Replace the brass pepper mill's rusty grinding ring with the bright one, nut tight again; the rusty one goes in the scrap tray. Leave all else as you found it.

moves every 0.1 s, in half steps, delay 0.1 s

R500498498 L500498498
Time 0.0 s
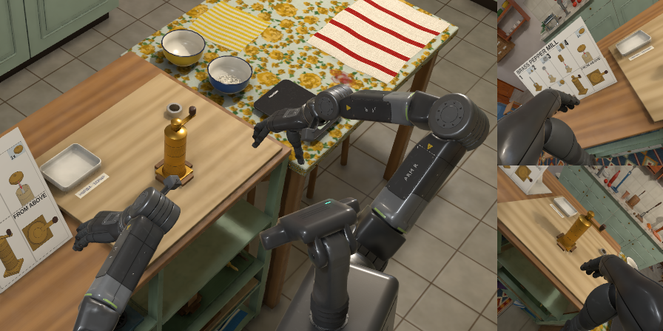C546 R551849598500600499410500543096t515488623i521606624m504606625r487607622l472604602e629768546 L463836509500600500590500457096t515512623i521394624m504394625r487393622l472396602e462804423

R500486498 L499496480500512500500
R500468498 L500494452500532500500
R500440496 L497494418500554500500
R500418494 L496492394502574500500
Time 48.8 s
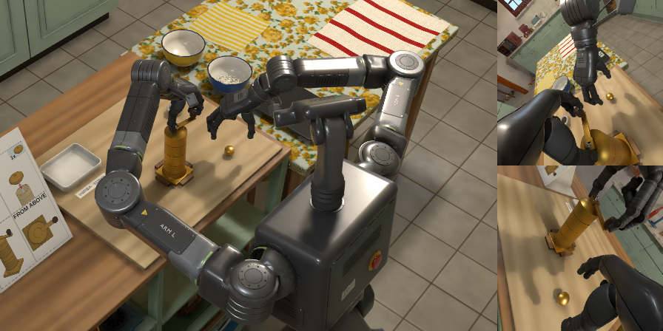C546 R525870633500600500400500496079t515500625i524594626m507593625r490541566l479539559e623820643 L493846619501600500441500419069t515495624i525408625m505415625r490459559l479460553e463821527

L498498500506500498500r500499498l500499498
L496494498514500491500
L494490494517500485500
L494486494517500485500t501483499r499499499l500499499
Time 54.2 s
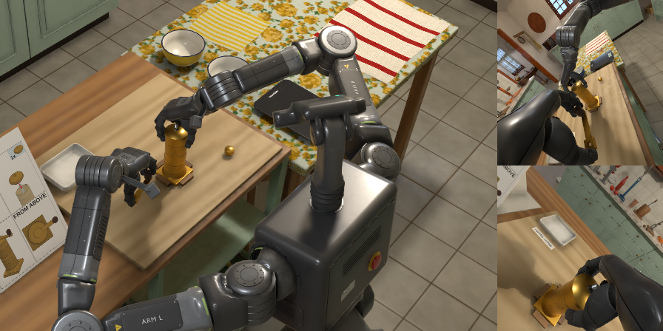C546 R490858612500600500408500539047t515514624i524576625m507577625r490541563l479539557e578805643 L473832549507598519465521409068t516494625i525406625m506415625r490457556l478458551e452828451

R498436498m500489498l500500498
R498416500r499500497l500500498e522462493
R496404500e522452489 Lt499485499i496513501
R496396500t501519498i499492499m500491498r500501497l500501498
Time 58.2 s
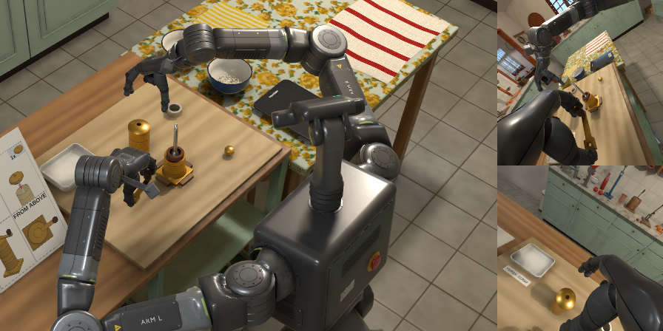C546 R470840627489598484413499550089t515495624i524599625m507598625r490540564l479539557e574804641 L473832549507598519465521409068t515494624i524407625m506415625r490457556l478458551e452828451

R578508443473516517500e605522522
R554510458478510511500
R525506475488504505500
R506504490
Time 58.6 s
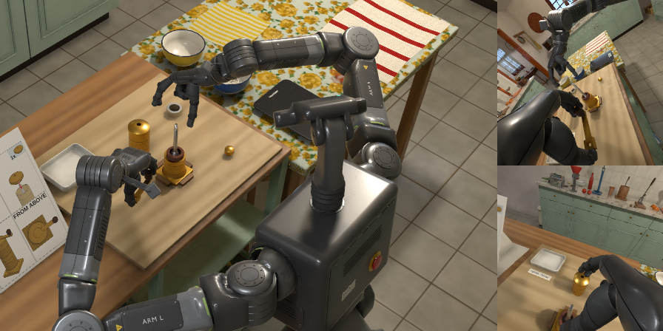C546 R489838614472589465421499561089t515495624i524598625m507598625r490540566l478539559e592807646 L473832549507598519465521409068t515494624i524407625m506415625r490457556l478458551e452828451

hold
hold
hold
Rm500499500
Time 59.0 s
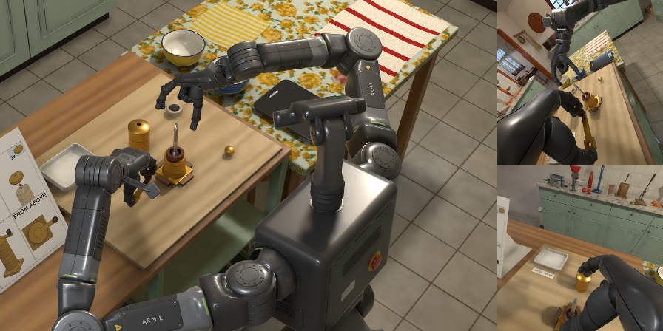C546 R490838613471588463421500562089t515495624i524598625m507598625r490540566l478539559e593808646 L473832549507598519465521409068t515494624i524407625m506415625r490457556l478458551e452828451

Rt500499500i498502500m499488500
Rt500496500i495505500m498461485
Rt500494499i493506499m499449460
Rt500495499i494504499m501462453
Rt500497499i496502499m501484470
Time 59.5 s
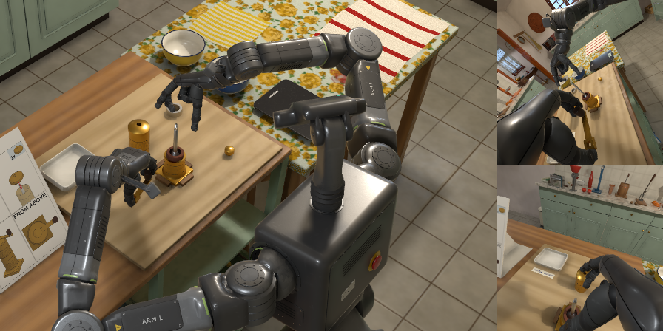C546 R490838613471588463421500562076t515491624i519604625m505559609r490540566l478539559e593808646 L473832549507598519465521409068t515494624i524407625m506415625r490457556l478458551e452828451

hold
Rm500499495
hold
R498514500t500510502i500495502
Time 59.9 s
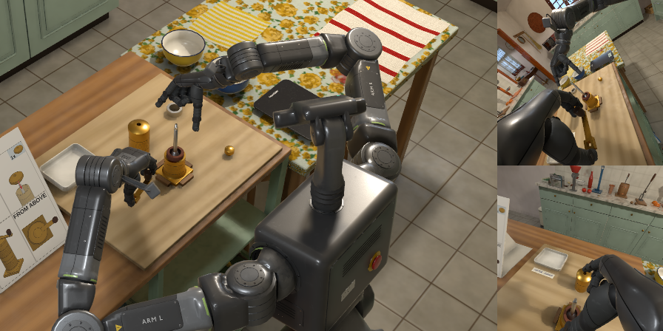C546 R490838613471588463421500562071t515488623i515605624m506543578r490540566l478539559e593808646 L473832549507598519465521409068t515494624i524407625m506415625r490457556l478458551e452828451

R498534500t500516502i500489502
R496558500t500516501i500489501
R496576500t500511500i500488500
R498586500t500508500i500490500
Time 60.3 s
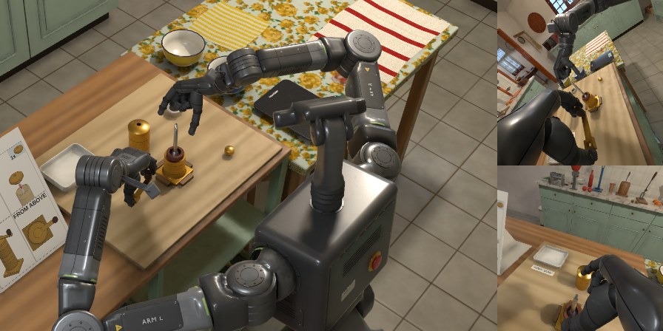C546 R490844613471589463421500561052t515502625i515595626m506543575r490540566l478539559e593810646 L473832549507598519465521409068t515494624i524407625m506415625r490457556l478458551e452828451

R498588500i500495500e520532505
R496578498i500495500
R496562498i500499500m500500499
R498544498t500506499i500494500m500500498r500500499l501500499
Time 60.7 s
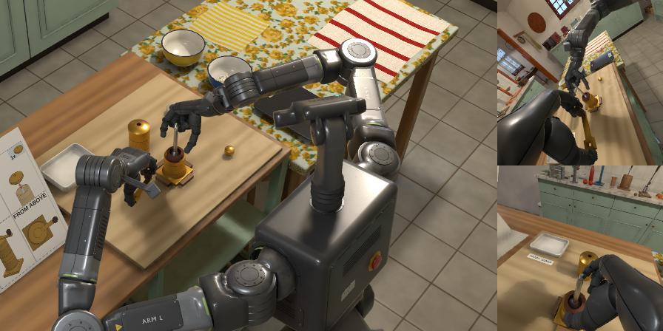C546 R490862613471589463421500562040t515510625i515586626m506543575r490540566l478539559e593817647 L473832549507598519465521409068t515494624i524407625m506415625r490457556l478458551e452828451

R498534500t500498500i500499500m500501500r499500500l501500500
R498522500t500505500i500492500m500500499r500500499
Rt500498500i500501500m500500501r500500501l500500501
R496504500
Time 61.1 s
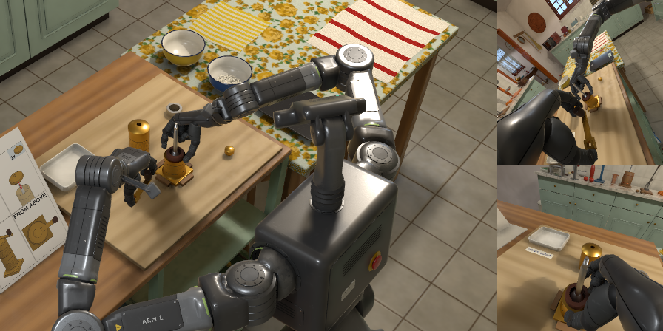C546 R490869613471588463421500562037t515511625i515582626m506544574r490540566l479539559e593821647 L473832549507598519465521409068t515494624i524407625m506415625r490457556l478458551e452828451

hold
Lt499484499i497512501
Rt500502500i500497500
Rt500508500i500492500
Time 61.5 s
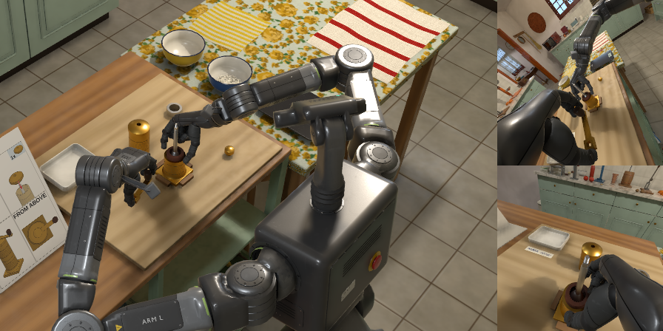C546 R490869613471588463421500562037t515511624i515583626m506543574r490540567l479539560e593821647 L473832549507598519465521409068t515494624i524407625m506415625r490457556l478458551e452828450

Rt500512500i500488500
Rt500511500i500488500
Rt500509500i500494500
Rt500501499i500496499r500500499
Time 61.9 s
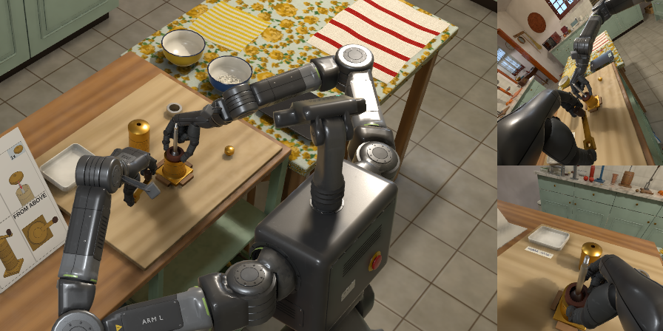C546 R490869613471588463421500562025t515519625i515574626m506543574r490540567l479539560e593821647 L473832549507598519465521409068t514494624i524406625m506415625r490457556l478458551e452828451

Rt500506498i501490498m500500498r500500497l500500498
Rt501512497i502485496m500500497 Lt501485499
Rt501513498m500500497r500500497l501500497
Rt501515498i501484497m500500497r500500497
R498498498m500500497r500500497l501501497
R498490498t501514497m500500497r500500497
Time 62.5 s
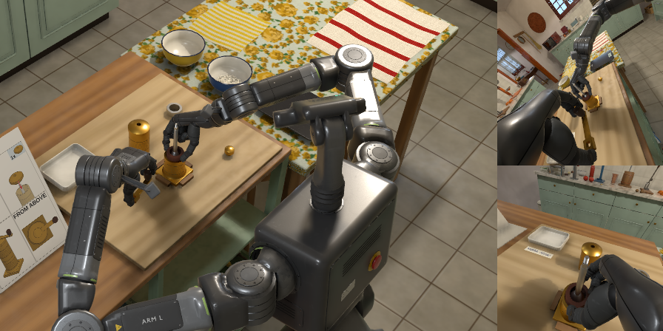C546 R490869613471588463421500562023t515520624i516573625m506543571r490540563l479539557e593821647 L473832549507598519465521409068t514494624i524406625m506415625r490457556l478458551e452828451

R498476500m500500497r500500497l500500498 Lt502485500
R498454500m500500497r500500497l500500498
R496432500
R496410500m500500497r500501498l500501498e520456497
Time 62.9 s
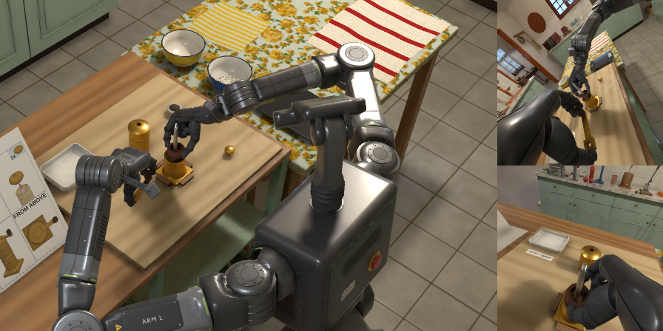C546 R490864613471588463421500562023t515520624i514572626m506543567r491540559l479540554e593819647 L473832549507598519465521409068t515494624i524407625m506415625r490457556l478458551e452828450

R496396500e518452495
R492388500e514450493
R480398499500502500500m500501498r499501499l500501499e498454492
R442436496500516500500e457460488
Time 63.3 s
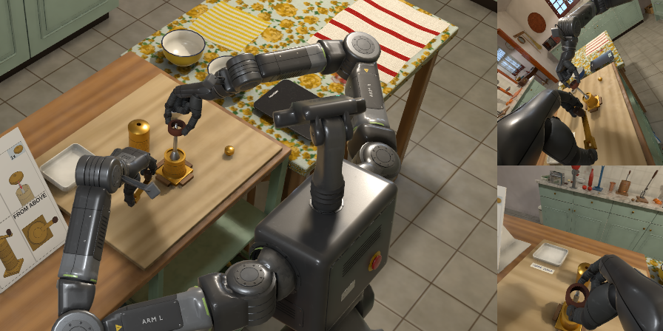C546 R490843613471588463421500562023t515520624i514572626m506543564r491541557l479541552e593810646 L473832549507598519465521409068t515494624i524406625m506415625r490457556l478458551e452828451

R402478492500528500500e415468482
R382506491500534500500t500514497m500501500r500502499e397476472
R378516491500536500500
R378520493500536502500
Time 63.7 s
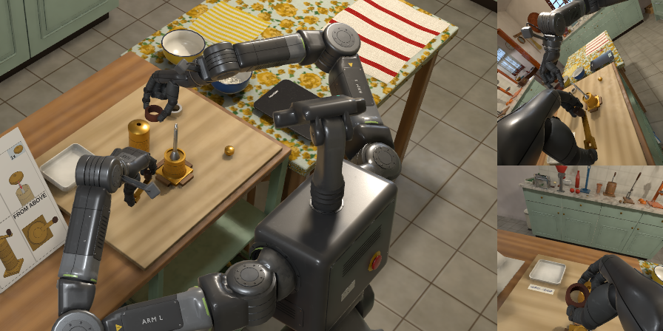C546 R473835612466588468432500574024t515520624i514572626m506545563r490542556l478542551e575802641 L473832549507598519465521409068t515494624i524406625m506415625r490457556l478458551e452828451

R378522493500536502500
R378528493500538500500e395502434
R382534491500538500500e399508424
R390552493502536502500e407524422
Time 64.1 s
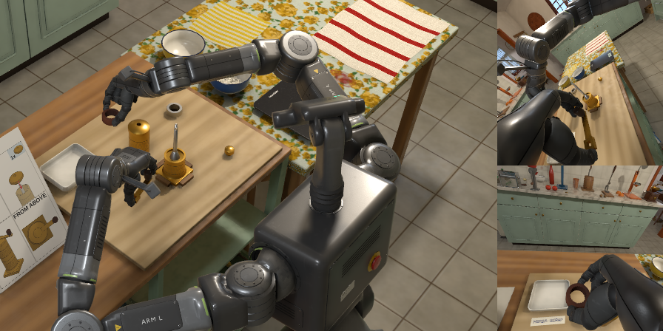C546 R448840610459588477453501588024t515520624i514572626m506545563r490543556l478542551e550802628 L473832549507598519465520409068t515494624i524406625m506415625r490457556l478458551e452828451

R404574494502534502500e417540423
R428596497502522502500e444550446
R450606498e469552471
R474594503
